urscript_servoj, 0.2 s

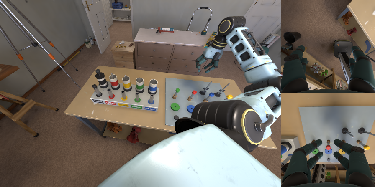R joints 124 110 -100 90 80 -112 114, 278 -627 232, 1 2 -100, -70 -71 -2, 28, tips 18 -22 131, 19 22 131, -19 22 131, -19 -22 131. L joints -16 130 20 98 -52 85 -71, 442 360 323, 0 0 -100, 0 -100 0, 112, tips 19 66 131, 19 -66 131, -19 -66 131, -19 66 131. Torso joints 717. Base. Head -35 52. Camera 113 -45 590, 50 -36 -79, -58 -81 0
servoj([2.1581, 1.9122, -1.7398, 1.5690, 1.3946, -1.9494, 1.9970]) # right
rq_move(191) # right
set_thumb([0.018, -0.022, 0.131]) # right
set_index([0.019, 0.022, 0.131]) # right
set_middle([-0.019, 0.022, 0.131]) # right
set_ring([-0.019, -0.022, 0.131]) # right
servoj([-0.2777, 2.2656, 0.3535, 1.7116, -0.9105, 1.4830, -1.2365]) # left
rq_move(0) # left
set_thumb([0.019, 0.066, 0.131]) # left
set_index([0.019, -0.066, 0.131]) # left
set_middle([-0.019, -0.066, 0.131]) # left
set_ring([-0.019, 0.066, 0.131]) # left
set_torso([0.717])
set_base([0.000, 0.000, 0.0000])
set_head([-0.6192, 0.9062])

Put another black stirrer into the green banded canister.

servoj([1.9667, 2.0128, -1.6268, 1.4933, 1.3859, -1.8568, 1.8141]) # right
rq_move(190) # right
set_ring([-0.019, -0.021, 0.131]) # right
servoj([-0.2790, 2.2663, 0.3535, 1.7119, -0.9112, 1.4816, -1.2361]) # left
